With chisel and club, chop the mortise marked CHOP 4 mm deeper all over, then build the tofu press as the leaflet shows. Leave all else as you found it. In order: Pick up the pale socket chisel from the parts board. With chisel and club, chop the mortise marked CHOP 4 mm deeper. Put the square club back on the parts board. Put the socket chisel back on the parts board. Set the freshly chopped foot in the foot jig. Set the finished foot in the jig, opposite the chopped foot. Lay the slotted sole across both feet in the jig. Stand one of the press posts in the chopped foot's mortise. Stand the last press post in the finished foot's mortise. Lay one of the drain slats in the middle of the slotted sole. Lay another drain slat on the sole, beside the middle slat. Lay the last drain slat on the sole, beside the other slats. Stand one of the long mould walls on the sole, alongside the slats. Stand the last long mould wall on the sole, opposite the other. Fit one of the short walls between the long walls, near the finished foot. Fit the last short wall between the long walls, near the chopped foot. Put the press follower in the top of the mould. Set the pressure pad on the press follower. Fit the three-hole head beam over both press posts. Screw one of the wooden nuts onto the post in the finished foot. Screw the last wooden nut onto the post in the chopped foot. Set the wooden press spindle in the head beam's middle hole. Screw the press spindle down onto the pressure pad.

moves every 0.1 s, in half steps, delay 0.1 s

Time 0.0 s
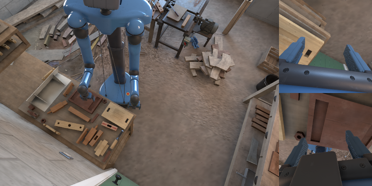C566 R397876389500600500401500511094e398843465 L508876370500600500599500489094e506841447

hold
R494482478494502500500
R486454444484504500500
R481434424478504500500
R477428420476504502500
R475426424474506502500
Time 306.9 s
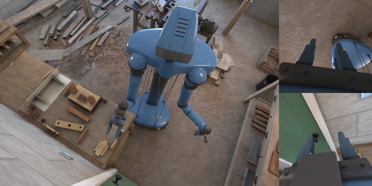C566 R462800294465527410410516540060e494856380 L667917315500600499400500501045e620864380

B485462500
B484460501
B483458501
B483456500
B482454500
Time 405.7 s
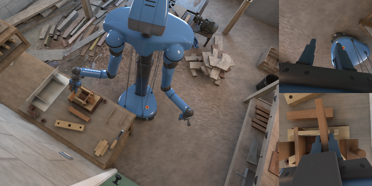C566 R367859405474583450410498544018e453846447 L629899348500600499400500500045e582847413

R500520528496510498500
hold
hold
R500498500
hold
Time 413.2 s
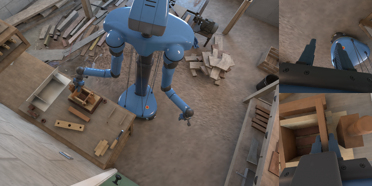C566 R368872410472582451413500550018e460847448 L629900348500600499400500500045e582847413

hold
hold
hold
hold
R498498502
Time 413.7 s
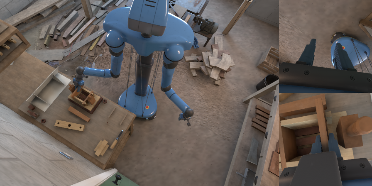C566 R368872410472582450413500550018e460847448 L629899348500600499400500500045e582847413

R496502502
R498508500
R500506500
hold
hold
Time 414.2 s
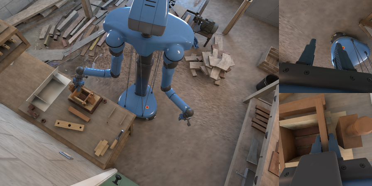C566 R367872410471582450413500550018e460847448 L629899348500600499400500500045e582847413

hold
hold
R500498500
R500494500
R500492500
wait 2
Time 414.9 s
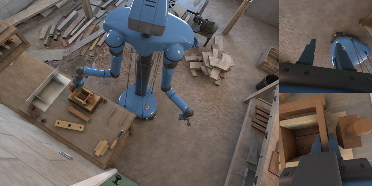C566 R367872410472582450413500550018e460847448 L629899348500600499400500500045e582847413

hold
R502496502496500502500
R504496502492500506500
R504502502494500504500
R502508502
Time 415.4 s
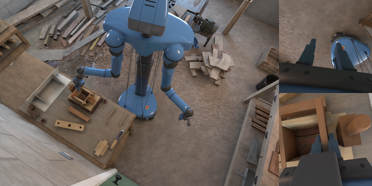C566 R368871411470580448413500550018e461847449 L629899348500600499400500500045e582847413

hold
hold
hold
R500498500
R500492500
hold
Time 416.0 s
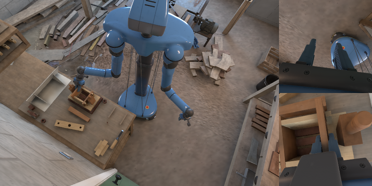C566 R368871411470580447413500550018e462847449 L629899348500600499400500500045e582847413

hold
R500498500
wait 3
R498502500498500500500
R498506500
R500508500
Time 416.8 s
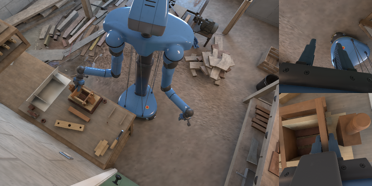C566 R368871411470579447413501550018e461847449 L629899348500600499400500500045e582847413

hold
hold
hold
R500498500
R500494500
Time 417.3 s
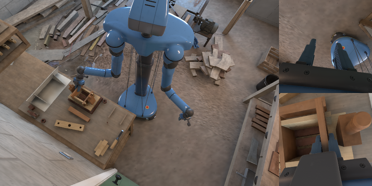C566 R368872411470579447413500550018e461847449 L629900348500600499400500500045e582847413

R500492500
hold
hold
hold
hold
R500500500500500502500
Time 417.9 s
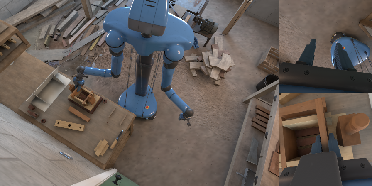C566 R368871411470579447413501550018e461847449 L629899348500600499400500500045e582847413

R500504500
R500508500
R500506500
hold
hold
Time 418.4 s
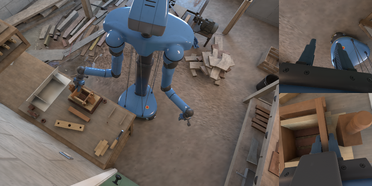C566 R368872411470579447413500550018e462847449 L629899348500600499400500500045e582847413

R500496500
R500492500
hold
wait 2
R500496500
R500494500
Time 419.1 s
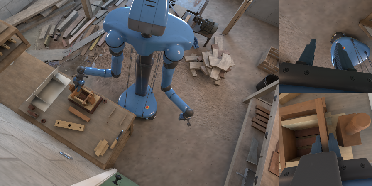C566 R368871411469579447413500550018e462847449 L629899348500600499400500500045e582847413

R500494500
hold
hold
hold
R500502502
R500504502
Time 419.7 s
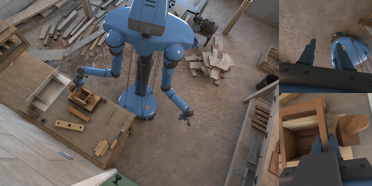C566 R367870411470579447413500550018e461847449 L629899348500600499400500500045e582847413

R500508502
R500510500
hold
hold
hold
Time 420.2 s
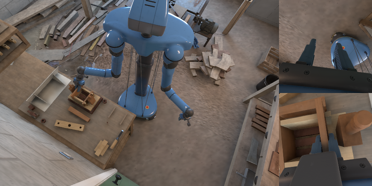C566 R367872411470579447413500550018e462847449 L629899348500600499400500500045e582847413

R500500500
R500502500
R500506500
R500510500
hold
R502502500
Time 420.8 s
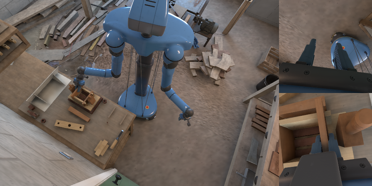C566 R367874411469579447413500550018e462847449 L629899348500600499400500500045e582847413

hold
hold
R500512498506500498500
R498526498512500498500
R498526498
